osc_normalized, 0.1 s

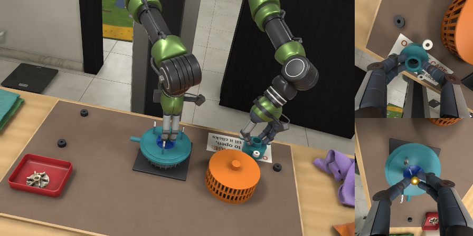R 488 -36 107, 8 -1 -100, 100 0 8, 13, tips 0 -15 147, 12 15 148, -12 15 147. L 477 235 72, -1 5 -100, 26 -96 -5, 26, tips 0 22 145, 12 -21 146, -12 -22 146. Base. Camera 1149 -153 740, -74 16 -65, 10 99 12

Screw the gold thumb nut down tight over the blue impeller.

[0.000, 0.000, 0.000, 0.000, -0.004, -0.357, 1.00, 0.000, 0.000, 0.000, 0.000, 0.000, 0.000, 0.000, 0.000, 0.000, 0.000, 0.000, 0.000, 0.000, 0.000, 0.000, 0.82, 0.000, 0.000, 0.000, 0.000, 0.000, 0.000, 0.000, 0.000, 0.000, 0.000, 0.000, 0.000]
